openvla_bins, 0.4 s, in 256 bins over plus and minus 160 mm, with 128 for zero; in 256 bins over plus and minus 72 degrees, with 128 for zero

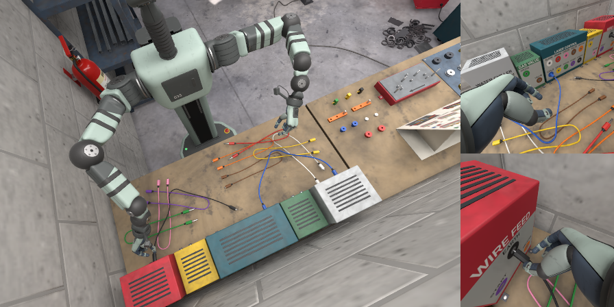R -325 405 882, 46 69 56, -87 48 12, 11, tips 13 23 104, 13 57 105, 6 36 62, -8 34 56. L 205 -100 919, -48 48 73, -33 -87 36, 12, tips 13 -22 104, 13 -57 105, 6 -36 62, -8 -34 55. Base. Camera 1092, -8 -35 -93

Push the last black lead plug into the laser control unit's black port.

128 127 136 128 129 128 35 128 128 128 128 128 128 128 128 128 128 128 128 128 128 128 128 128 128 39 128 128 128 128 128 128 128 128 128 128 128 128 128 128 128
